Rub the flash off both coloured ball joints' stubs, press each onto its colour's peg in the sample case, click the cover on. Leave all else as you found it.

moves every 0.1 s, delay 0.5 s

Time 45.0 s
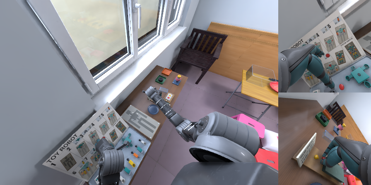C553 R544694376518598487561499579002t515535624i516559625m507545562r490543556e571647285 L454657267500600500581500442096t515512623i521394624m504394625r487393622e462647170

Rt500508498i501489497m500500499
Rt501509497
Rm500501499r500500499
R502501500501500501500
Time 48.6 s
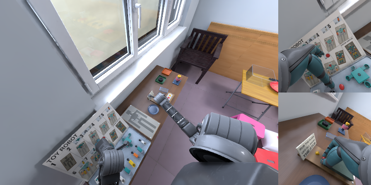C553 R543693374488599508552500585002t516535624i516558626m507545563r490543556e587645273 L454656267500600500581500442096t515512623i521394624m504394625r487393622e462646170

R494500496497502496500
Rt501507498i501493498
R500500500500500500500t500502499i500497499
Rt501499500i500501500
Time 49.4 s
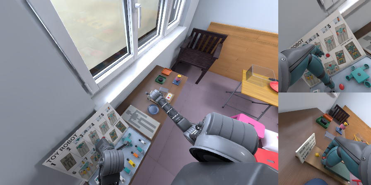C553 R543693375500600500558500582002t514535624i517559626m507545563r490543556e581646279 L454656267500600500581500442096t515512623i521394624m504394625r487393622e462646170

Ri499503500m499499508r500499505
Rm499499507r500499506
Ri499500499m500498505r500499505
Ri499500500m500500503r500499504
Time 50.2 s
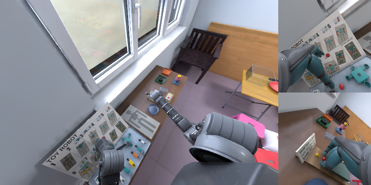C553 R543693375500600500557500582012t515528624i516566626m506543571r490541563e581646279 L454656267500600500581500442096t515512623i521394624m504394625r487393622e462646170

R502499499
R502499499
hold
R501501500
Rt500504501i501494500
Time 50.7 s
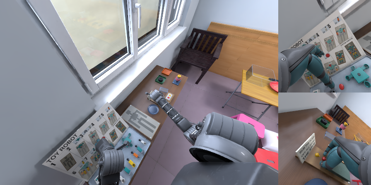C553 R543693375500600500557500582012t515528624i515566626m507543574r490540566e581646279 L454656267500600500581500442096t515512623i521394624m504394625r487393622e462646170

R500501500
Rt500504500i501494500
Rt500506500i500494500
Rt500506500i500494500
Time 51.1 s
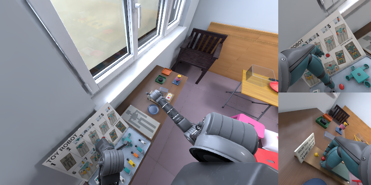C553 R544693375500600500557500582012t515528624i515566626m507543574r490540566e582646278 L454656267500600500581500442096t515512623i521394624m504394625r487393622e462646170

Rt500505500i501493500
Rt500504498i501494498r500500499
Rt501508497i502491496m500500497r500500497
Ri501492496
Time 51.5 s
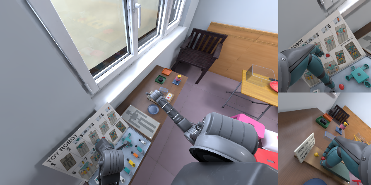C553 R544693375500600500557500582004t515533625i516560626m506543574r490540566e582646278 L454656267500600500581500442096t515512623i521394624m504394625r487393622e462646170

R500500500t501507498i501494498m500500497r500500497
R500498500m500500497r500500497
R499495501m500500497
R499493501m500500497r500500497e502498504
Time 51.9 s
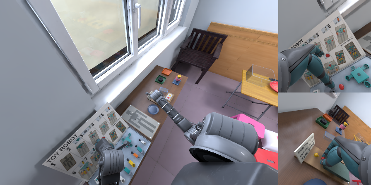C553 R544693375500600500557500582003t515533625i516558626m507543572r490540564e582646278 L454656267500600500581500442096t515512623i521394624m504394625r487393622e462646170

R498489501
R498487501m500501498r500501498
R498489502
R499493501
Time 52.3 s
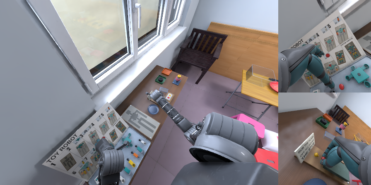C553 R544692375500600500557500582003t515533624i516558626m507544569r490540561e582646278 L454656266500600500581500442096t515512623i521394624m504394625r487393622e462646170

R499496501
hold
hold
hold
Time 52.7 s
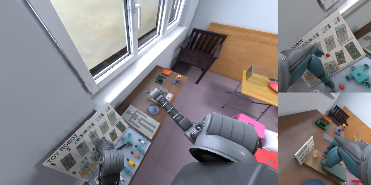C553 R543688375500600500557500582003t515533624i516558626m507545567r490541559e582646280 L454657267500600500581500442096t515512623i521394624m504394625r487393622e462646170

hold
R506500501500497500500
R513500501500494500500
R522499503500490500500
R530499504500485500500
R535499505500483500500
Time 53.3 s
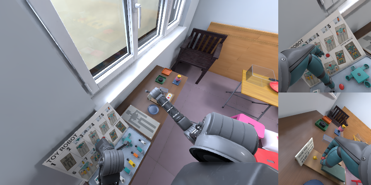C553 R543687375500600500557500582003t515533624i516558626m507545567r490541559e582646280 L454657267500600500581500442096t515512623i521394624m504394625r487393622e462646170

R537499505500482500500
R537499504500481501500
R536499505500482501500e538475494
R535499505500483500500t502507498i501492497m500500499r500501499
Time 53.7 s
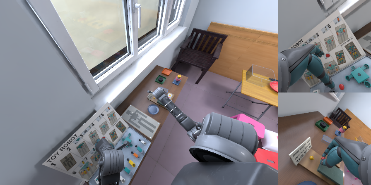C553 R551687377500600500544500590003t515533624i516558626m507545567r490541559e591643278 L454657267500600500581500442096t515512623i521394624m504394625r487393622e462646170

R533498505500484500500m500500498
R525499503500488501500
R515499501500492501500i501493498r500500499
R507500501500496500500
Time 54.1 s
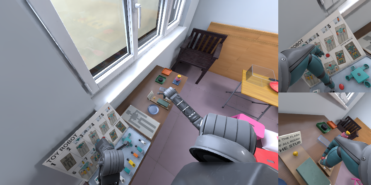C553 R565686378500600500521500598003t515533624i516558626m507545567r490541559e607634274 L454657267500600500581500442096t515512623i521394624m504394625r487393622e462646170

hold
R500500500
hold
hold
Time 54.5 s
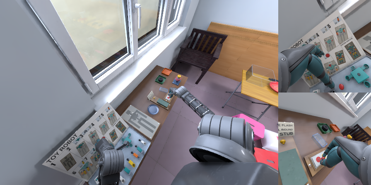C553 R577686380500600499499501600003t516533625i516558625m507545565r490542558e617625274 L455657267500600500581500442096t515512623i521394624m504394625r487393622e462646170

hold
R500500500
hold
hold
R498501500
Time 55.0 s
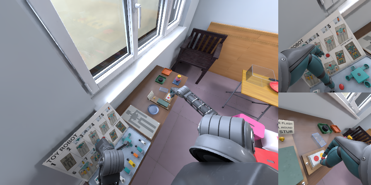C553 R578686380500600500499500600003t516533624i516558626m507545565r490542557e617625274 L454657267500600500581500442096t515512623i521394624m504394625r487393622e462646170

R496502501
R494504501
R492505501t500508498
R492506501
R493507501
R496506501
R499505500
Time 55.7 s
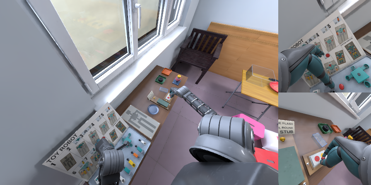C553 R576687380500600500499500600003t516533624i516558626m507545565r490542557e616626275 L454657267500600500581500442096t515512623i521394624m504394625r487393622e462646170

R500504499
R500503499
R500502500
R500502499
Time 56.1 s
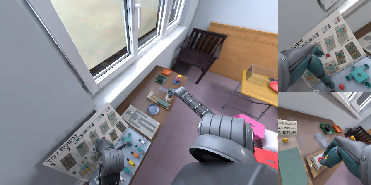C553 R573689381500600500499500600003t515533624i516558626m507545565r490542557e614627276 L454657267500600500581500442096t515512623i521394624m504394625r487393622e462646170

R500502499
hold
hold
hold
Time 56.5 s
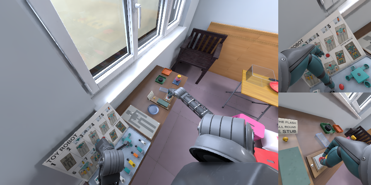C553 R574691381500600500499500600003t515534624i516558626m507545565r490542557e614628275 L454657267500600500581500442096t515512623i521394624m504394625r487393622e462646170

R500502499t502511497i502488496
Rt502516494i503483493
R500503498t502517494m500500499r500501499
R500504498t502517494i503482493
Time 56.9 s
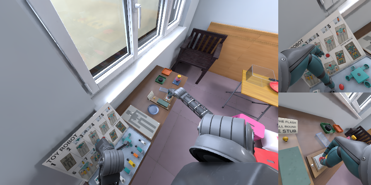C553 R573691381500600500499500600003t515534624i516558626m507545565r490542557e614628275 L454657267500600500581500442096t515512623i521394624m504394625r487393622e462647170

R500504498i502482493m500500498
R501505498
R501505498
R501506497
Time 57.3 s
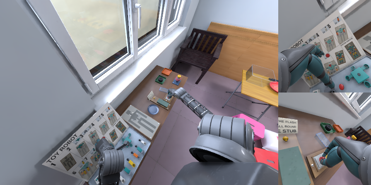C553 R573691380500600500499500600002t515534624i517558626m507545565r490542557e614628275 L454657267500600500581500442096t515512623i521394624m504394625r487393622e462647170

hold
R501506497
hold
hold
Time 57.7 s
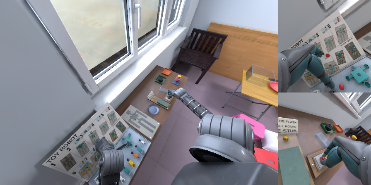C553 R573692380500600500499500600002t515535624i516558625m507545563r490543556e614628275 L454657267500600500581500442096t515512623i521394624m504394625r487393622e462647170

hold
hold
hold
R502504498
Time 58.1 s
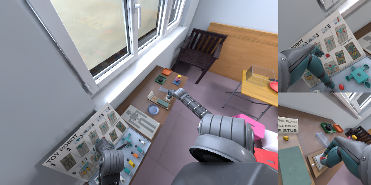C553 R573692380500600500498500600001t515535624i516558625m507545563r490543556e614628275 L454657267500600500581500442096t515512623i521394624m504394625r487393622e462647170

R502503498
R503502498
R503501498t502513496i503486495
Rt501504499i501495499
Rt500499500i500501500
Rt499496500i499503500
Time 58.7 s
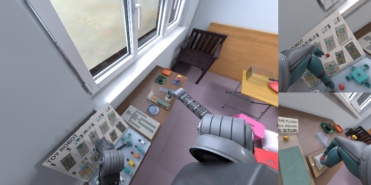C553 R573692380500600500498500600001t515535624i516558625m507545563r490543556e614628275 L454657267500600500581500442096t515512623i521394624m504394625r487393622e462647170

Rt499495500i499504499
Rt499493500i499506499m500499505r500498504
Rt499497500i499505499m500499504r500497506
Rm500499508r500497507
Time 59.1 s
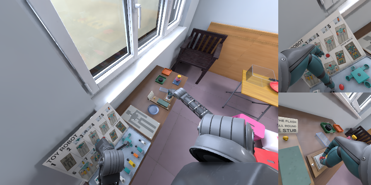C553 R574692380500600500499500600002t516534624i516559626m507545563r490543556e614628275 L454657267500600500581500442096t515512623i521394624m504394625r487393622e462647170

Ri500501500r500499506
Ri500499500
Rm499501503
Rm499500502r500500501
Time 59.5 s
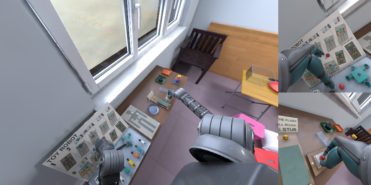C553 R574692380500600499499501600011t515528624i515564625m507544565r490542558e614628275 L454657267500600500581500442096t515512623i521394624m504394625r487393622e462646170

Rm500500502
Rm500500502
hold
R499499500
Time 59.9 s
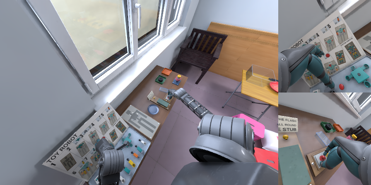C553 R574692380500600500499500600011t515528624i515566625m506543573r490540566e614628275 L454657267500600500581500442096t515512623i521394624m504394625r487393622e462646170

R499498500
R499497501
R499498501
R499498500
R499499500
hold
Rt500504500i500496500
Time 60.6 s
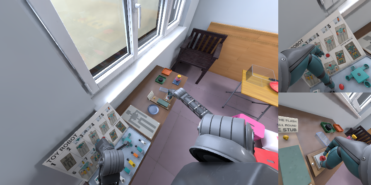C553 R574691380500600500499500600011t515528624i515566625m506543574r490540566e614628275 L454657267500600500581500442096t515512623i521394624m504394625r487393622e462646170

hold
Rt500504500
Rt500504500i500496500
Ri500496500
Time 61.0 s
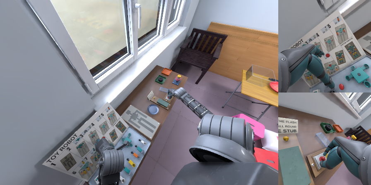C553 R573691380500600500499500600011t515528624i515566625m506543574r490540566e614628275 L454657267500600500581500442096t515512623i521394624m504394625r487393622e462646170

Rt500503500
Rt500499500i500499500
Rt501504499i501496499m500500499r500500499
Rm500500497r500500497
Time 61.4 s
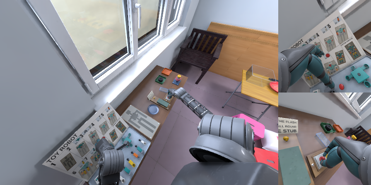C553 R573691380500600500499500600005t515533624i515562625m506543574r490540566e614628275 L454657267500600500581500442096t515512623i521394624m504394625r487393622e462646170

hold
Rt500504499m500500497r500500497
Rm500500497r500501498
Rr500501498
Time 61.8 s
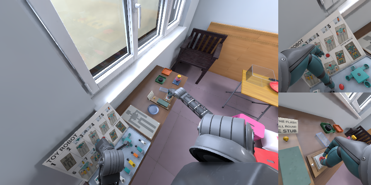C553 R573691380500600500499500600002t515534624i516560625m506543574r490540565e614628275 L454657267500600500581500442096t515512623i521394624m504394625r487393622e462646170

Rt500506498i500495498m500500498
R501501499t501508498i501492498m500500497r500501498
R502503498t501509497i501491497m500500497r500501497
Rm500500497
R501504498t501510497i502490497m500500497r500501497
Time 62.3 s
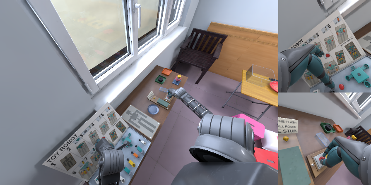C553 R573691380500600500499500600002t515535624i516559625m506544569r490541561e614628275 L454657267500600500581500442096t515512623i521394624m504394625r487393622e462646170

R501505498t501512496i502488496
R502505497t501514495i502487495m500501498r500501498
R502506497t501515495i502485494m500501498
Rt501516495
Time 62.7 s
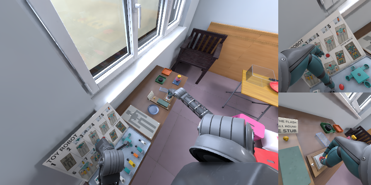C553 R574691380500600500499500600001t515535624i516558625m506544566r490542559e614628274 L454657267500600500581500442096t515512623i521394624m504394625r487393622e462646170

R501507497
hold
R502507497
hold
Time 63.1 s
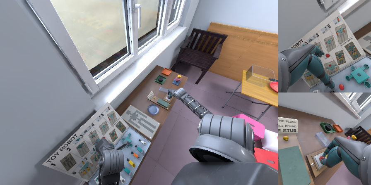C553 R574691380500600500498500600001t515536624i516558625m506545563r490543556e614628274 L454657267500600500581500442096t515512623i521394624m504394625r487393622e462647170

hold
hold
hold
R502504497
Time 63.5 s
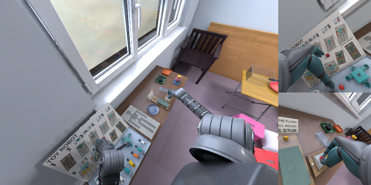C553 R574692380500600500498500600000t515536624i516558625m507545563r490543556e614628274 L454657267500600500581500442096t515512623i521394624m504394625r487393622e462647170

R503503498
R503502498
R503501498t501511496i502488496
Rt500504499i500496499
Rt500499500i500501500
Rt500497500i500503500
Rt500495500i500504500
hold
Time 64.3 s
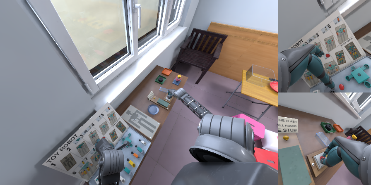C553 R574692380500600500499500600000t515537624i516559625m507545563r490543556e614628274 L454657267500600500581500442096t515512623i521394624m504394625r487393622e462647170

hold
hold
hold
hold
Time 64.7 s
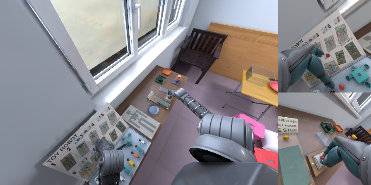C553 R574692380500600500499500600004t516535624i516562625m507545563r490543556e614628274 L454657267500600500581500442096t515512623i521394624m504394625r487393622e462646170

hold
R500498500
R500496500
R499493500t500499500m500500501
R497490500500501500500t500497500i500501500m500500502r500498504
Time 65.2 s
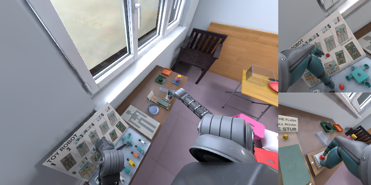C553 R574692380500600500499500600008t515531624i516564625m507545563r490543556e614628274 L454657267500600500581500442096t515512623i521394624m504394625r487393622e462646170

R488487500500504500500i500502500m500499507r500497506
R478488499500507500500t500497500m500499505r500498508e490509504
R465491497500511500500m500499507e480516506
R456495496500514500500m500500505r500500504e470523509
R451498496500515500500m500500505e463524511
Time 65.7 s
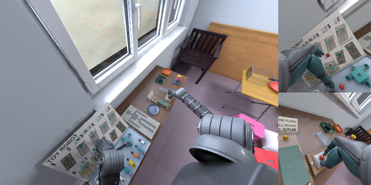C553 R574689380500600500499500600009t515530624i516564625m507545563r490543557e614628274 L454657267500600500581500442096t515512623i521394624m504394625r487393622e462646170

R452501496500514499500e461522512
R459504497500512499500e465517511
R467506497500509500500
R479506498500505500500
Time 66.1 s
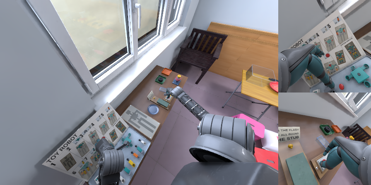C553 R561685378500600500515500599012t515528624i516566625m507543571r490540565e606634277 L454657267500600500581500442096t515512623i521394624m504394625r487393622e462646170

R488506499500502500500
hold
R499501500
hold
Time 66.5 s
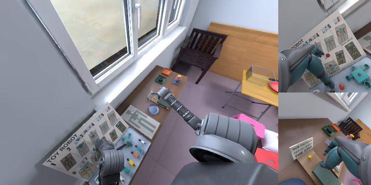C553 R544686377500600500531500595012t515527624i516566625m507543574r490540566e591642281 L454657267500600500581500442096t515512623i521394624m504394625r487393622e462647170

hold
hold
R500500500
hold
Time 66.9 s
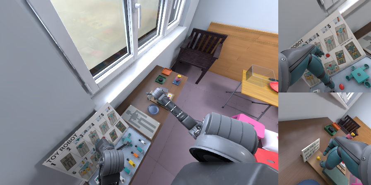C553 R540688377500600500534500594012t515527624i516566625m507543574r490540566e589643281 L454656267500600500581500442096t515512623i521394624m504394625r487393622e462646170

hold
R498501501
R497503502
R495505503
R494506504
R494507503
R496508502
R498506500
R500504500
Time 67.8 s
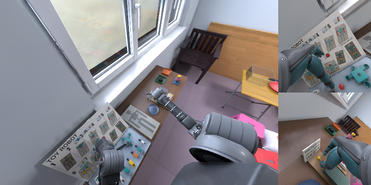C553 R539689377500600500534500594012t515527624i516566625m507543574r490540566e587643282 L454656267500600500581500442096t515512623i521394624m504394625r487393622e462646170

R501502500
hold
hold
hold
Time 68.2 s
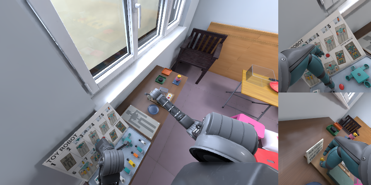C553 R537692379500600500534500594012t515527624i516566625m507543574r490540566e585644283 L454656267500600500581500442096t515512623i521394624m504394625r487393622e462646170

hold
hold
hold
R500501500
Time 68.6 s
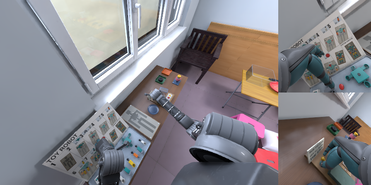C553 R537693379500600500534500594012t515527624i516566625m507543574r490540566e586644283 L454657267500600500581500442096t515512623i521394624m504394625r487393622e462646170

R500502500
hold
R500501500
Rt500504500i500495500
hold
Ri500495500
Rt499503500i500495500
Ri500495500
Rt500503501i501494500
